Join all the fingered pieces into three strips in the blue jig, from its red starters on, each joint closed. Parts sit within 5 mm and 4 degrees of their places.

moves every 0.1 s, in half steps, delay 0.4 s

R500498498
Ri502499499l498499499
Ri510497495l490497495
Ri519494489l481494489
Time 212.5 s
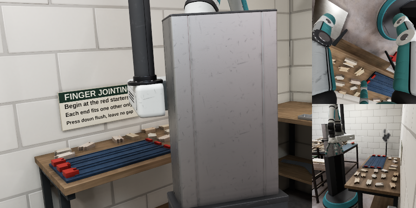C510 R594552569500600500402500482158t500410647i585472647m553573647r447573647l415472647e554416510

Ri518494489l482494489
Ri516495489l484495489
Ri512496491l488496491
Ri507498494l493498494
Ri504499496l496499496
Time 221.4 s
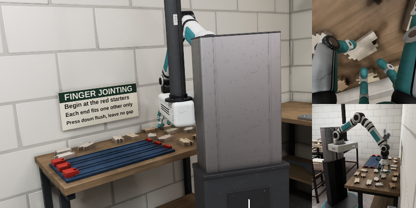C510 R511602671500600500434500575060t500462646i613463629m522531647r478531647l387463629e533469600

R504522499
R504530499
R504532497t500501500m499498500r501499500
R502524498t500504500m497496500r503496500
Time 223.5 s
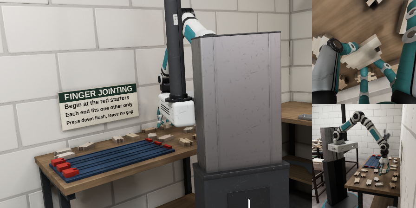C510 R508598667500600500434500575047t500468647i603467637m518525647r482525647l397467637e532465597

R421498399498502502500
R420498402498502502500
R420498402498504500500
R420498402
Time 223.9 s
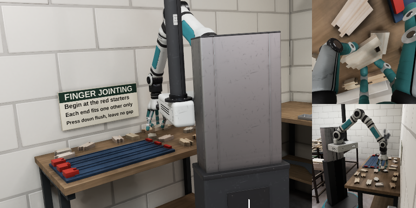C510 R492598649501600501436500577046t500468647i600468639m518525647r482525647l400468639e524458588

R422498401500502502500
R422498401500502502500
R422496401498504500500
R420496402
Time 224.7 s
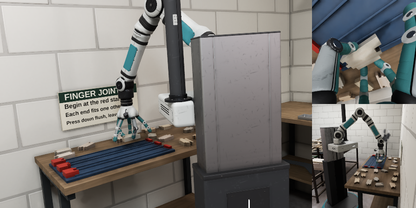C510 R457598606501600500439500580046t500468647i600468639m518525647r482525647l400468639e505454567

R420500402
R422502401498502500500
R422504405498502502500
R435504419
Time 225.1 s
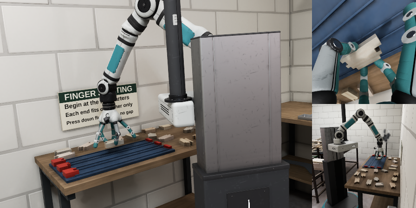C510 R438598584500600500441500580046t500468647i600468639m518525647r482525647l400468639e496455557

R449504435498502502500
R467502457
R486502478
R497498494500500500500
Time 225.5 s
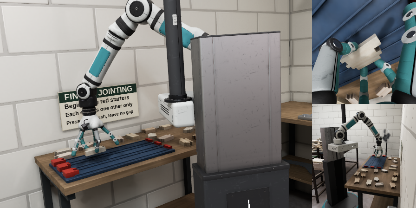C510 R421599563501600500443500582046t500467647i600468639m518524647r482525646l400468639e488461546

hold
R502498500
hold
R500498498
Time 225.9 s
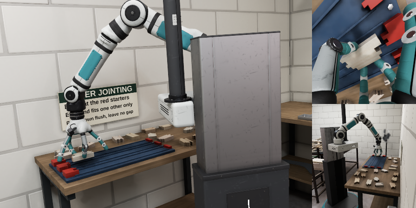C510 R412600553500600500444500583046t500467647i600468639m518524647r482525646l400468639e484464541

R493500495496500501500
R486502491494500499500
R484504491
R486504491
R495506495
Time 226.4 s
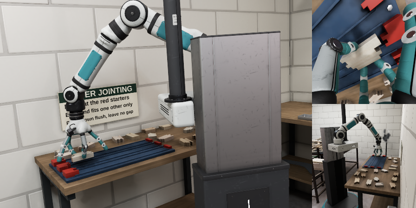C510 R412600553500600500444500583046t500467647i600468639m518524647r482525646l400468639e483465541

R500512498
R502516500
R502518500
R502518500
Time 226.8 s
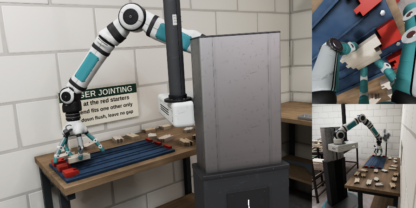C510 R408601551501600497444503582046t500467647i600468639m518524647r482525646l400468639e481468541

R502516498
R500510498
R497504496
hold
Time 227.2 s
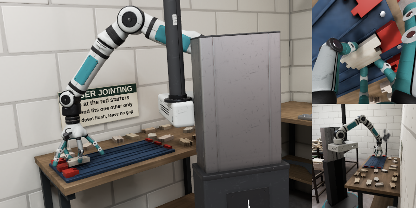C510 R408604551501600497444503582046t500467647i600468639m518524647r482525646l400468639e480470541

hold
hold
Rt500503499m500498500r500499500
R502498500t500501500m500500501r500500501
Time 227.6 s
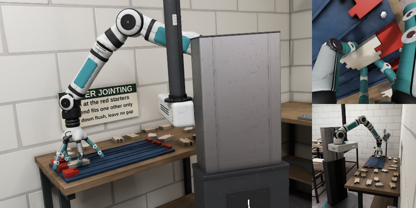C510 R408607550501600497444503582046t500467647i600468639m518524647r482524646l400468639e479472541

R502496500t500499500m501500500r500501500
R502496500m501501500r499501500
R502490500t500499499m501501499
R502482500t500499500r499501500
R502472500t500495500i501500499m503504500r497504500l499500499
R506466501500502500500t500496500i507498495m504505500l493498495
R520470508500508500500i509497494l491497494
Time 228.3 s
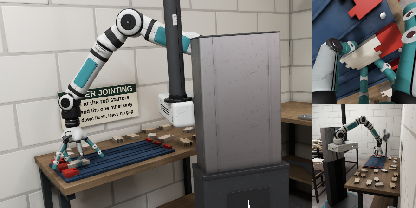C510 R408607550501600497444503582049t500466647i600468639m518525647r481526647l400468639e479472541

R538476519500516500500i510496493r499502500l490496493
R565486532500528500500i506498495l494498495
R590494542500538500500i503499497l497499497
R606498551500542500500i503499497l497499497
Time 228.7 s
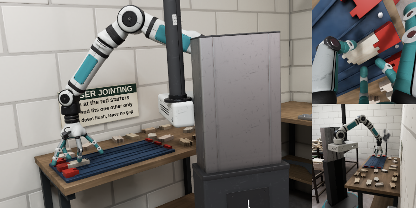C510 R408602550501600497444503583056t500462647i601467638m521528647r479528647l399467638e481469540

R610498554500546500500
R610498554502548500500
R612498553502548498500t500501500
R612498554502548498500i503499497l497499497
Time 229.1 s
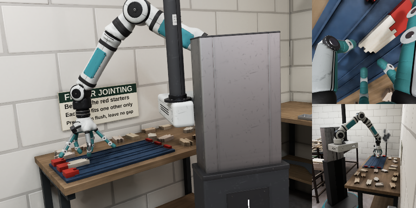C510 R421599557500600497461503592060t500461647i609465632m523531647r478530647l391465632e488460544

R612498554502546500500
R612498554502546500500
R612500554500548498500
R610500554500548498500
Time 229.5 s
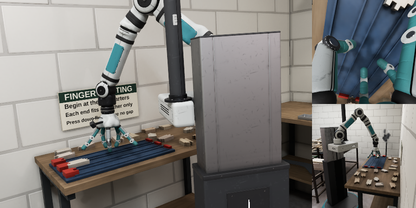C510 R445599569499600498496502600060t500462647i611464631m523531647r478530647l389464631e498451550

R610498554502546498500
R612498554502546498500
R612498554502548498500
R612500554502548498500
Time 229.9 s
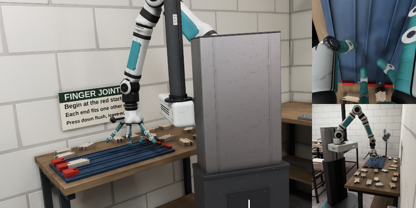C510 R469599581498600498532502595059t500462647i612464630m523531647r478530647l388464630e509445557

R610502554502546498500
R612506554502546498500
R608508552502546498500
R594510545502540498500
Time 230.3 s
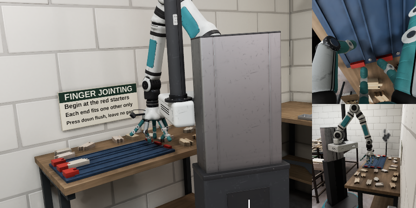C510 R493599593498600499563502577059t500462647i612464630m523531647r478530647l388464630e521442565

R576510536502532498500
R549506523502520498500
R525502511500508498500
R509500504
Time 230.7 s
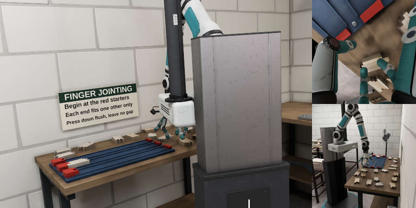C510 R517600604499600500586501551059t500462647i612464630m523531647r478530647l388464630e533442573

hold
R502500500502500500500
hold
hold
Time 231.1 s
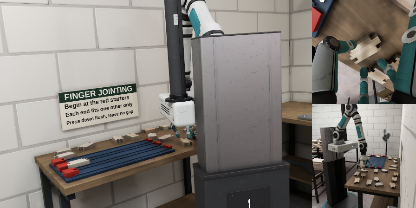C510 R528602610499600500593501536059t500462647i612464630m523531647r478530647l388464630e539443577

R502510500
R502522498
R502530498
R502530498t500503500i501499499m499498500r501498500l499499499
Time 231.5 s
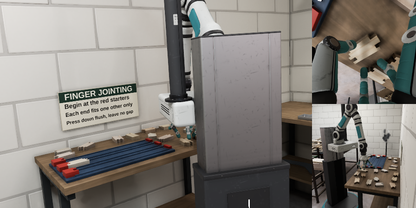C510 R528602610500600500594500535059t500462647i612464630m523531647r478530647l388464630e539443578

R502524500t500506500m497496500r504495500
R502514500t500509500m495493500r505493500
Rt500506500i501500499m493491500r503495500l499500499
Rt500501500m496496500r501499500
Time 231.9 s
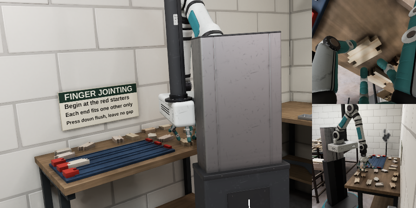C510 R528606610500600500593500535059t500462647i612464630m523531647r478530647l388464630e538446581

Rt500504498m499498498r502497498
R502500498t500506497i498501502m500498498r503496498l502501502
R502498498t500508497i497501503m500497498r503495498l503501503
R502486498t500506498i496501503m499496499r502495499l504501503
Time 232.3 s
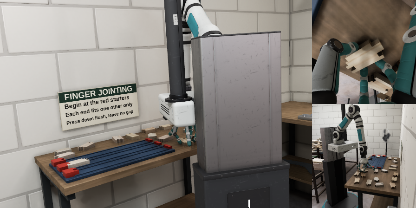C510 R528610610500600500593500535048t500468648i612463630m519526647r481526647l388463630e537449585

R502470500i496501503l504501503
R502458498
R499452494500498500500t500506498i496502503r501495498l504502503
R485456487500492500500i495502504l505502504
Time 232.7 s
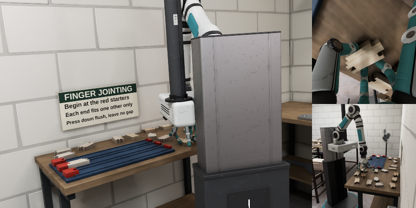C510 R528610610500600500593500535047t500469647i610464632m519527647r482526647l390464632e537449585

R469466476500482500500
R441482457498470500500
R417492439500458500500
R402498427500452500500
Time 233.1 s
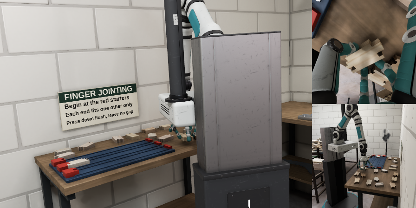C510 R528602610500600500593500536047t500469647i606466635m519526647r482526647l395466635e539443578

R398498424500448500500
R397498422498446502500
R397498422498446502500m500495499r500495499
R395500423498446502500
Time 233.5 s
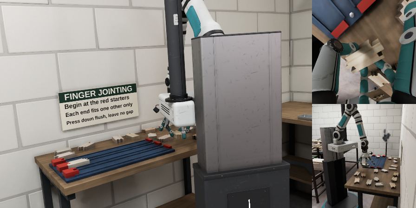C510 R515598601500600500583500555047t500469647i601467639m519526647r482526647l399467639e533440569

R393500423498446502500
R395498423498446502500
R395498423498446502500
R393500423498446502500
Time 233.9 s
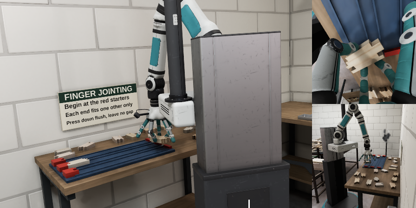C510 R493598585501600501556499583047t500469647i601467639m519526647r482526647l399467639e520440560

R393498423498446502500
R393498423498446500500
R393500423500448500500
R396504425500448502500
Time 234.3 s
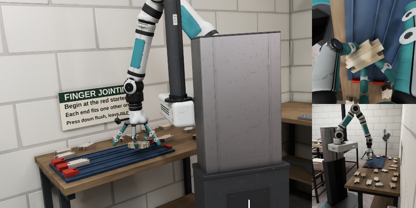C510 R469598569500600501518499598047t500469647i601467639m519526647r482526647l399467639e509443550

R398506428498448502500
R412506436498454502500
R431506448498464502500
R457504468498478502500
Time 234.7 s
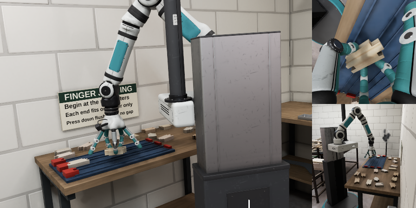C510 R446598552501600501478500598047t500469647i601467639m519526647r482525647l399467639e498448540

R479500486498488500500
hold
R500498500
hold
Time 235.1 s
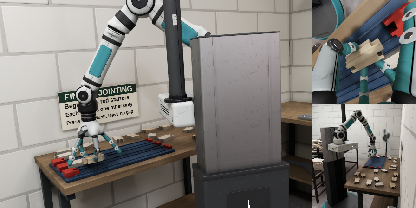C510 R426600538500600500447500585047t500469647i601467639m519526647r482525647l399467639e489456533

R502498500500500502500
hold
hold
hold
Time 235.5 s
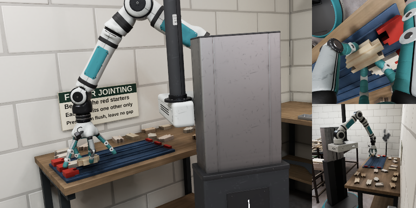C510 R423600536500600500442500582047t500469647i601467639m519526647r482525647l399467639e488458532

hold
R500498502
hold
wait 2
R495502495500502498500
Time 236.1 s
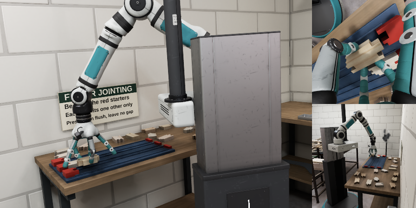C510 R423600536499600500442500582047t500469647i601467639m519526647r482525647l399467639e488457532

R486504489
R485504487500500498500
R490504490500500498500
R495508495
R500512498
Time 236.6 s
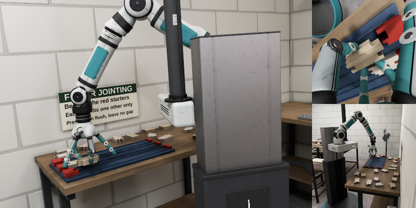C510 R423600536500600500443500582047t500469647i601467639m519526647r482525647l399467639e487458532

R502516500
R502518500
R500518500
R500516500
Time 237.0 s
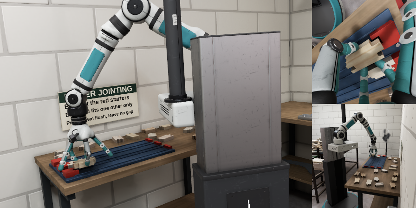C510 R420602534501600499443501582047t500469647i601467639m519526647r482525647l399467639e485461531

R500510498
R498504498
R500502498
hold
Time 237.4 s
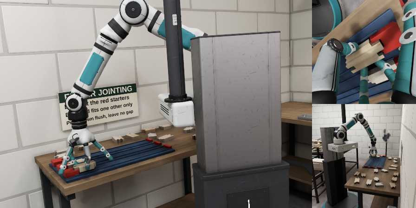C510 R420606534501600499443501582047t500469647i601467639m519526647r482525647l399467639e483463531

hold
R502500500t500503499m500498499r500498499
R502498500t500501500m500500501r501500500
Rt500499500m500501500r500501500
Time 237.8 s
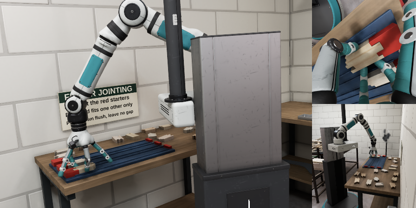C510 R419607533501600500443501582047t500468647i601467639m518525647r481525647l399467639e482465531

R502496500m501501500r499501500
R502490500t500499500
R502482500t500499500m502501500r499501500
R502472502t500495500i501500499m503504500r497504500l499500499
R505466503500504500500t500495499i506498495m503504500r497504500l494498495
R515468515500512500500i509497493l491497493
R526476530500524500500i509497493l491497493
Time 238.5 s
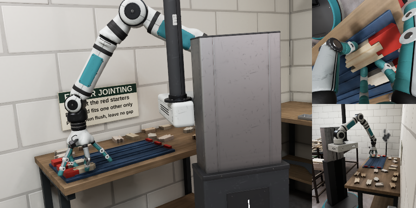C510 R419606533501600499443501582050t500466647i601467639m519527647r481527647l399467639e483464531

R547486552500544500500i506498495l494498495
R563494571500560500500i503499497l497499497
R573498584500570500500t500501500
R576500589502574500500i502499498l498499497
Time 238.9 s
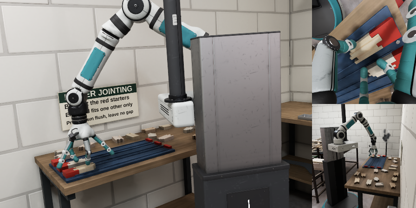C510 R421600535501600499448501586060t500462647i608465634m522530647r478530647l392465634e486460532

R576498589502576500500i503499497l496499496
R576498589500576500500l498499498
R578498589500576500500
R578498589502576500500l497499497
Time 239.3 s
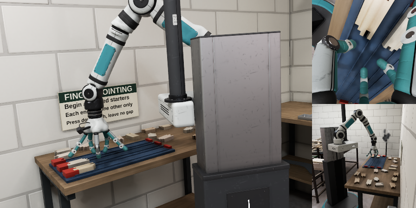C510 R434599551500600499492501600060t500462646i610464632m522531647r478531647l390464632e492454539

R578498589502576498500
R578498589502576500500
R578500589502576500500l496499496
R578500589502574498500
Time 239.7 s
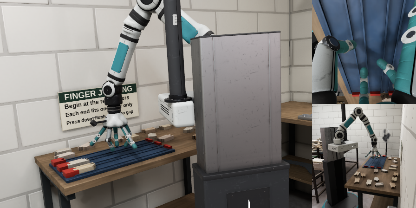C510 R451599571500600499548501588060t500462646i611464631m522531647r478531647l390464632e500449550

R576498589502574498500
R576498589502576500500
R578498589502576500500
R578500587502576500500
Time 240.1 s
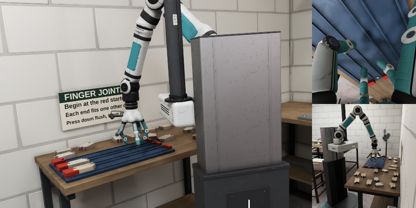C510 R468599590499600499588501547060t500462646i611464631m522531647r478531647l390464631e508447560

R576504587502574500500
R574508585502572498500
R566510575500564498500
R552508559500550500500
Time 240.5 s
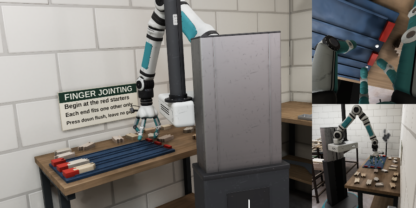C510 R485599610499600499600501491060t500462646i611464631m522531647r478531647l389464631e517448571

R534506536502532500500
R516502517502516498500
R507500505
hold
